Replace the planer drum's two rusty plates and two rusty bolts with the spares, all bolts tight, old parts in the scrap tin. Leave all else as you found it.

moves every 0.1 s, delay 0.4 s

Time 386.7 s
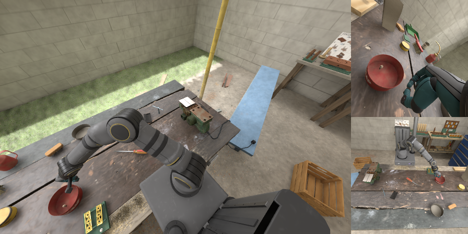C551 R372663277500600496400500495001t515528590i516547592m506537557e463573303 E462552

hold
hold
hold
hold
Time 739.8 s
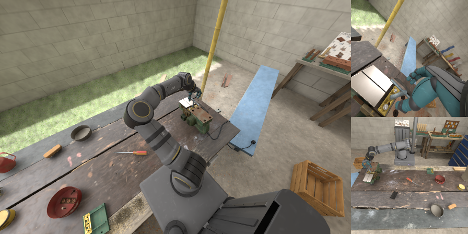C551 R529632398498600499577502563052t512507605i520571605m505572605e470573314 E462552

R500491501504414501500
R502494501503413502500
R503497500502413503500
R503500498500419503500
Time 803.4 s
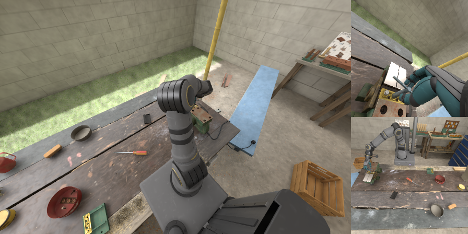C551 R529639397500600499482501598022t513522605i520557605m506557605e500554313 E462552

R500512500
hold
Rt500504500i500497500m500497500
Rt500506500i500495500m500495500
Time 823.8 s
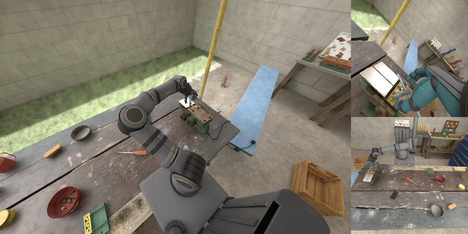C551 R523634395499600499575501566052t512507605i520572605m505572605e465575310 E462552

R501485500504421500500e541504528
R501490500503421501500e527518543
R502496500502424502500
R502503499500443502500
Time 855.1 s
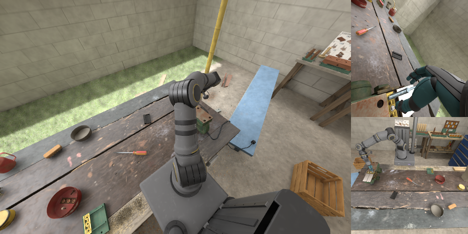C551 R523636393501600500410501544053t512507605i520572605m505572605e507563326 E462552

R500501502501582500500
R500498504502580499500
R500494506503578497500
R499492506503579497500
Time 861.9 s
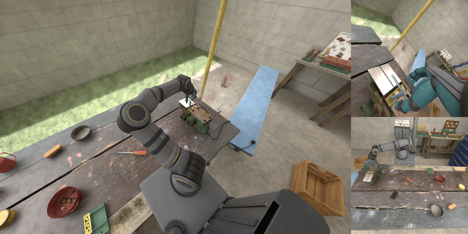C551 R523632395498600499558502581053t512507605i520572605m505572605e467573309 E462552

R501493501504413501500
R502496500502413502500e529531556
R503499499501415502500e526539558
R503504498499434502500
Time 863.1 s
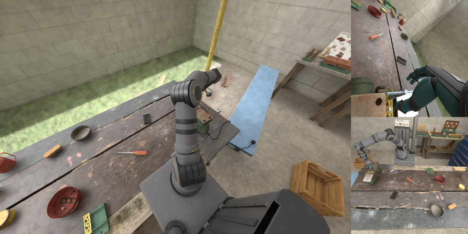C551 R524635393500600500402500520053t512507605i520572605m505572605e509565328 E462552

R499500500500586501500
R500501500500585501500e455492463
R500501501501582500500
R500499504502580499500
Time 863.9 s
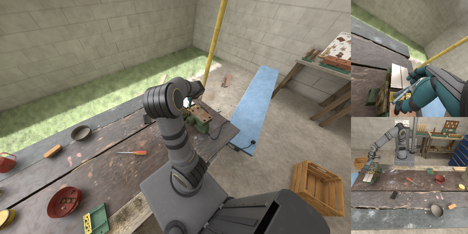C551 R523638393499600496514504599053t512507605i520572605m505572605e492554308 E462552

R502499502500586497500e498577545
R502501500499587497500
R504502499499587497500
R504501497498576498500
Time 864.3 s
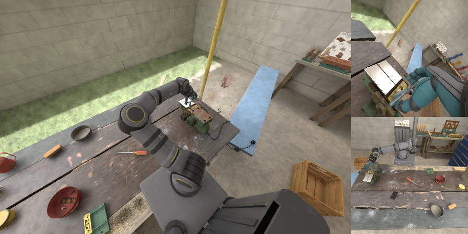C551 R524636395497600499582503558053t512507605i520572605m505572605e464577311 E462552

R504500497498552498500
R502499498498517499500e514504511
R499498499499477500500
R497496500500446500500e460493463
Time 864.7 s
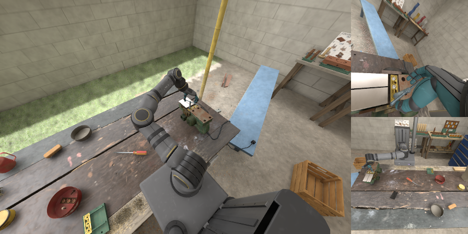C551 R524636395499600501596502473053t512507605i520572605m505572605e466597325 E462552

R497493500500427500500e454481449
R497490499500418499500e462467445
R498488498500415498500e479446446
R499488498500414498500e503424450
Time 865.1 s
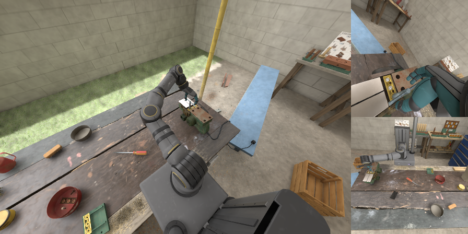C551 R524636395500600500590501456053t512507605i520572605m505572605e473599332 E462552

R500490497501416498500e534405457
R501493496501417498500e570396465
R501497496501419499500e599403474
R501498496501419499500e608427486
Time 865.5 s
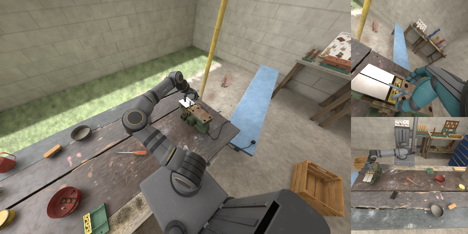C551 R523633395498600500593502537053t512507605i520572605m505572605e462591317 E462552

R500496498502417499500e594458502
R500492500504415500500e567487520
R500491501504413501500
R501494500503413502500
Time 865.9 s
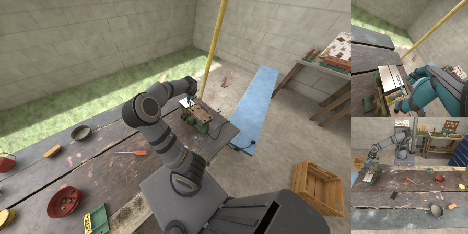C551 R523632394499600497532503595053t512507605i520572605m505572605e476562307 E462552

R502497499502413502500
R503501498500421502500
R503506497499443502500
R503511498
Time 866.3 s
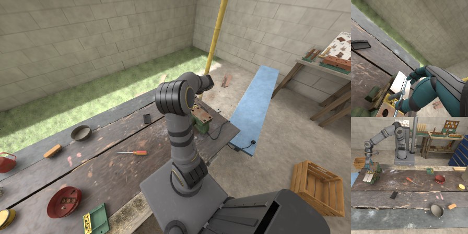C551 R523631394502600498448502586053t512507605i520572605m505572605e500553310 E462552

R501516498499486502500
R500517499e500510510
R500513500
R500508500
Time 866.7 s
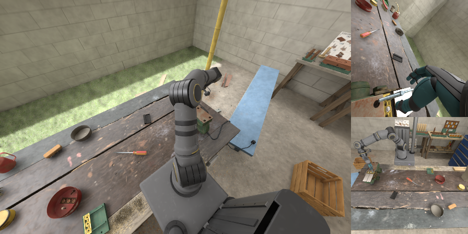C551 R523631393501600501403501526053t512507605i520572605m505572605e508562325 E462552

hold
hold
hold
R499500501500525500500
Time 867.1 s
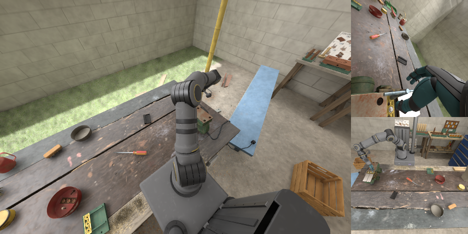C551 R524636393500600500402500518053t512507605i520572605m505572605e509565329 E462552

R498499501500550500500
R497499501500571500500e477464454
R498499501500581500500
R499500501500584500500
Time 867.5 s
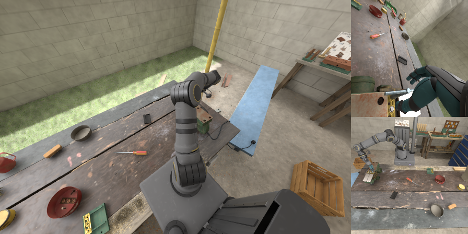C551 R524636393500600500402500519053t512507605i520572605m505572605e509566329 E462552

R500500501500585500500e467479452
R500501501500584500500
R500501502501582500500e421524483
R500498504502580499500
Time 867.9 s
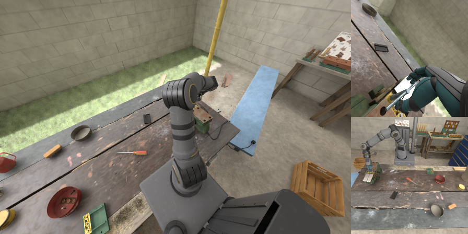C551 R523636394501600500436501577053t512507605i520572605m505572605e503557319 E462552

R500494505503578497500
R499492506503579496500
R500494505502582496500
R501497503501584497500
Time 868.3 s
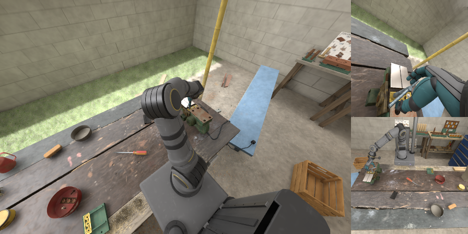C551 R523638393498600496518504598053t512507605i520572605m505572605e491554308 E462552

R503500501500586497500e504572547
R503501499500587497500
R504502498499587498500
R503501498499572498500
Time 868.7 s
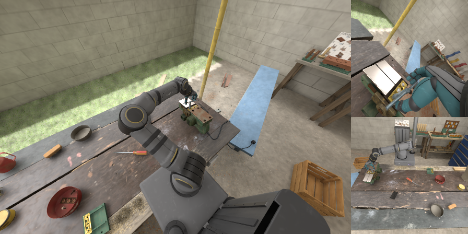C551 R523636395497600499584503554053t512507605i520572605m505572605e464579312 E462552

R503500498498547498500
R501499498498509499500e507505506
R499498499499470500500
R498496500500440501500
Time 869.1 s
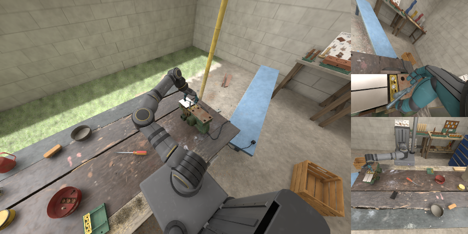C551 R524636395499600502595502468053t512507605i520572605m505572605e467597326 E462552

R497492500500424500500e455476448
R498489499500417499500e465461444
R498488498500415498500e483442446
R499489497501415498500e509420452
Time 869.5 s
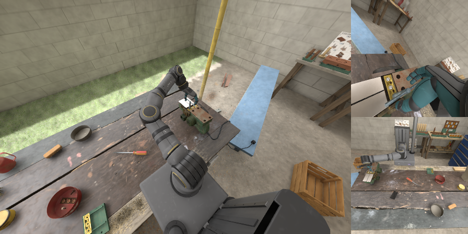C551 R524637395500600501591501459053t512507605i520572605m505572605e473599332 E462552

R500490497501416498500e541402458
R501494496501417498500e576396467
R501497496501418498500
R500498497501418499500
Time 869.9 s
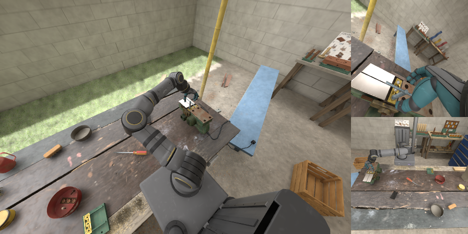C551 R523633395498600500591502541053t512507605i520572605m505572605e462590316 E462552

R500495498503417499500e589464505
R500492500504415500500e562492524
R500491501504414501500e540512540
R501494500503413502500e531526553
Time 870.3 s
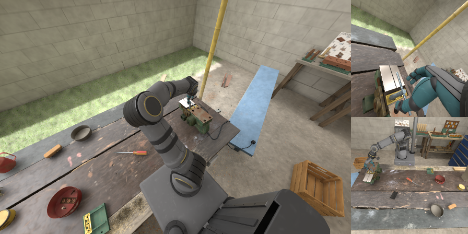C551 R523633394499600497528503596053t512507605i520572605m505572605e478560306 E462552

R502498499501413502500e529537558
R503502498500424502500
R503507498499448502500
R502512498
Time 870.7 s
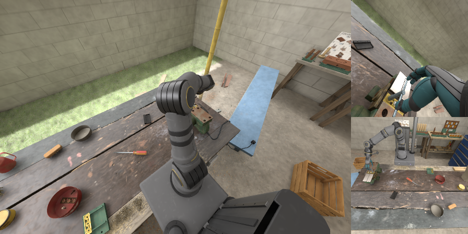C551 R523631394502600499445502583053t512507605i520572605m505572605e500553311 E462552

R501516498
R500516499499507501500
R499512500500533501500
R498506501500558500500e481472467
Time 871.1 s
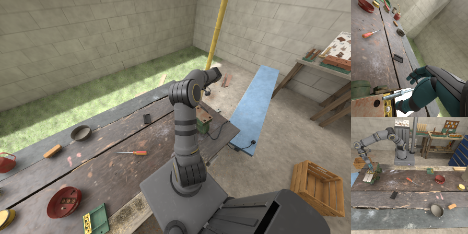C551 R523632393501600501403501524053t512507605i520572605m505572605e507562326 E462552

R498502501500575500500e475465453
R498500501500582500500
R499500501500585501500
R500501501500585500500e463485457
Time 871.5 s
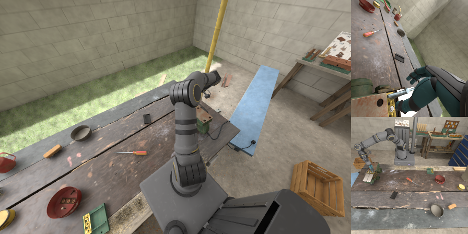C551 R523636393500600500406500534053t512507605i520572605m505572605e508564327 E462552

R500502501500583500500e440506473
R500500502502581499500
R500496505503579498500
R500493506504579497500
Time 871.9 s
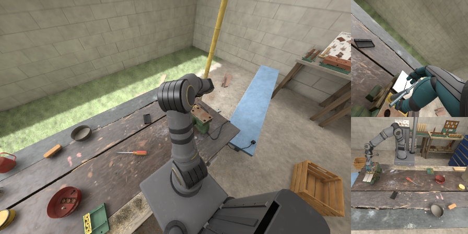C551 R523637394500600499463502593053t512507605i520572605m505572605e501554314 E462552

R499492506503580497500
R500495504502583497500e454602531
R501498502501585497500e486586542
R503501500500587497500
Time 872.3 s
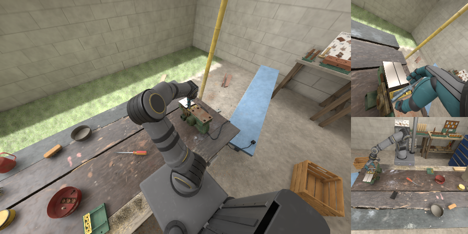C551 R523638394498600497544504589053t512507605i520572605m505572605e480560308 E462552

R503502499499587498500
R504502498498583498500
R504500498498562498500e546513543
R503500497498538498500e531508527
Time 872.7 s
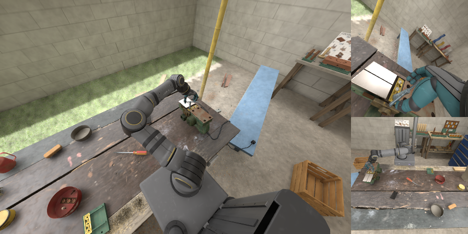C551 R523636395497600501597502526053t512507605i520572605m505572605e461589315 E462552

hold
hold
hold
hold
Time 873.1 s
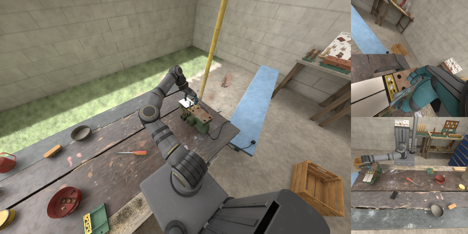C551 R524637395500600501586501449053t512507605i520572605m505572605e472599331 E462552

R499498501500475501500
R498497502500450501500e462493467
R497494501500428500500
R497491499500419499500
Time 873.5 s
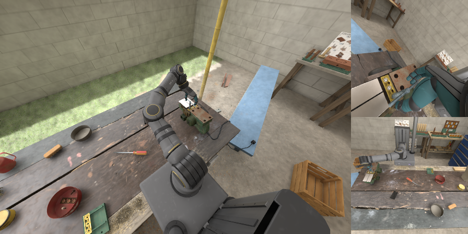C551 R524637394501600500581500441053t512507605i520572605m505572605e476600334 E462552

R498489498500415498500e470454444
R499488497500414498500e492433448
R499489497501415498500
R500491496501417498500
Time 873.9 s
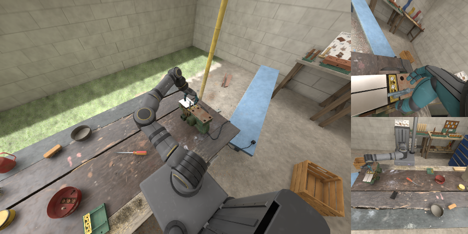C551 R524636395498600501599502485053t512507605i520572605m505572605e468598327 E462552

R501495496501418498500
R501498496501419499500e607417481
R500497497502418499500e601447495
R500494499503416500500
